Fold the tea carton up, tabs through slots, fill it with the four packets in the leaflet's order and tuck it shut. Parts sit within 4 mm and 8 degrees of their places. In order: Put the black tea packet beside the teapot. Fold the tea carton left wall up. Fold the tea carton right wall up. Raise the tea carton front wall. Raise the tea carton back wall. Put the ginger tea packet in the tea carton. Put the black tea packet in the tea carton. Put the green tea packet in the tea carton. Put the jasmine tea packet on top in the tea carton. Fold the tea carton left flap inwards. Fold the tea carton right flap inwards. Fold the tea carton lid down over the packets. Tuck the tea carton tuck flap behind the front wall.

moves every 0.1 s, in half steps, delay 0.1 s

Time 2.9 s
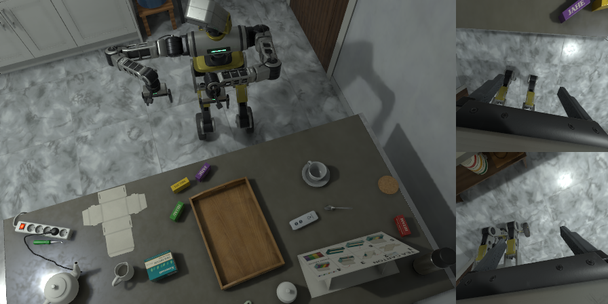C564 R393895512500600500401500486110e340858558 L466882494500600500401500485110e532840520

hold
B500500503
B500500510
B500500519
B500500528
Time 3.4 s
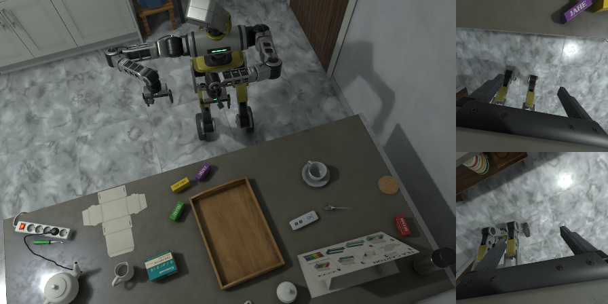C564 R396895510500600500402500483110e341858554 L469882494500600500402500482110e535840522

R502500499 B500500538
L502500499 B500500546
L503500501 B500500554
B500500560
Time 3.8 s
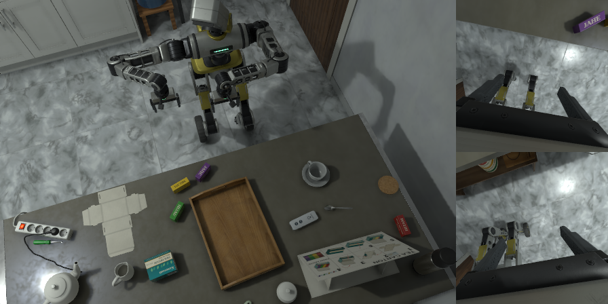C564 R406895503500600500404500471110e346858542 L481882495500600500404500471110e541840529

B500500566
R502500499 B500500571
B500500575
B500500578
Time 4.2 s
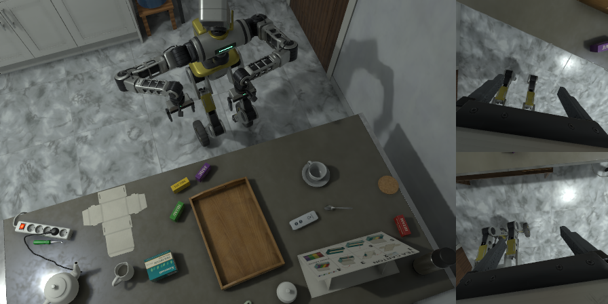C564 R430895491500600500414500450110e363857513 L504882502500600500414500449110e556840551

B500500579
B500500579
B500500579
B500500577
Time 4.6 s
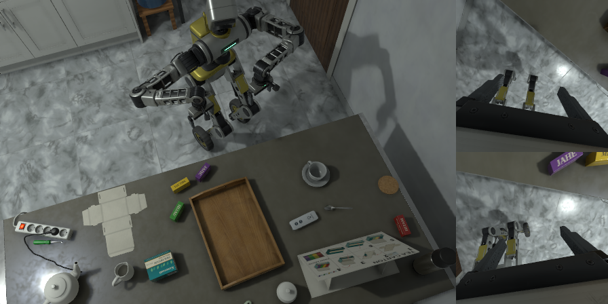C564 R456895485500600500429500430110e386857491 L526882514500600500429500430110e564840574

B500500573
L500500500 B500500569
B500500564
B500500558
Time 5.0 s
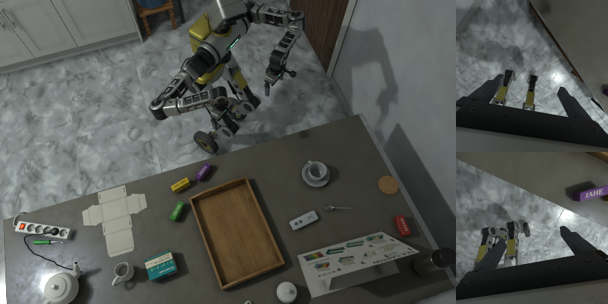C564 R480895486500600500445500416110e411857476 L542882529500600500445500416110e566840596

B500500550
B500500542
R497500499 B500500534
L499500498 B500500525
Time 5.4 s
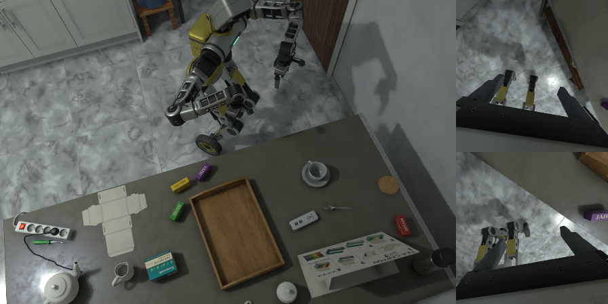C564 R494895489500600500457500410110e427858470 L550882540500600500457500410110e565840610

B500500515
L499500498 B500500506
B504500502
B512500504
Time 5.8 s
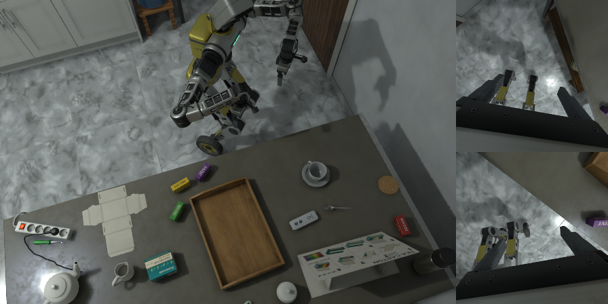C564 R498895490500600500460500409110e431858469 L552882542500600500460500408110e565840612

B521500507
B530500510
R500500500 B538501513
B545501516
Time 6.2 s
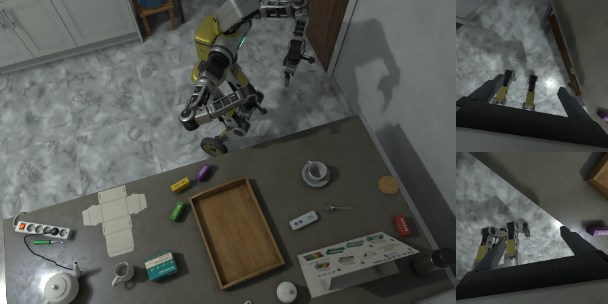C564 R512895486500600500462500407110e446858463 L564882540500600500462500407110e576840610

B550501518
B556501519
B561501521
B564501523
